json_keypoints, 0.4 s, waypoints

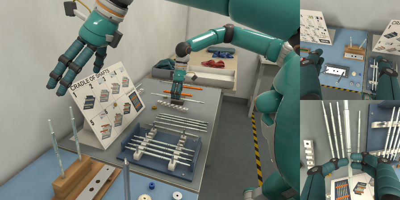R 514 -119 139, 1 21 -98, 1 98 21, 3, tips 0 -11 129, 12 9 130, -12 9 130. L 614 405 409, 51 10 -86, 10 -99 -5, 126, tips 0 75 146, 12 -74 146, -12 -74 146. Base. Camera 314 739 554, 33 -84 -43, -93 -37 1
{"right": {"points": [512.5, -144.3, 256.0, 513.7, -130.4, 136.2, 514.0, -108.4, 140.9], "thumb": [0.0, -11.0, 128.8], "index": [11.5, 8.8, 130.0], "middle": [-11.5, 8.6, 130.2]}, "left": {"points": [553.0, 393.9, 512.4, 621.1, 332.9, 405.7, 606.3, 478.1, 413.3], "thumb": [0.0, 75.3, 145.5], "index": [11.5, -73.9, 146.2], "middle": [-11.5, -73.9, 146.4]}, "base": [0.0, 0.0, 0.000]}

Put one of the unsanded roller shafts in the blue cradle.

{"right": {"points": [508.9, 8.0, 213.3, 511.2, 33.0, 95.5, 511.2, 52.3, 101.4], "thumb": [0.0, 5.8, 115.7], "index": [11.5, -5.7, 121.1], "middle": [-11.5, -6.2, 120.7]}, "left": {"points": [552.7, 394.1, 512.6, 620.8, 333.0, 406.0, 606.1, 478.2, 413.6], "thumb": [0.0, 74.7, 145.5], "index": [11.5, -73.8, 146.3], "middle": [-11.5, -73.8, 146.5]}, "base": [0.0, -0.2, 0.000]}
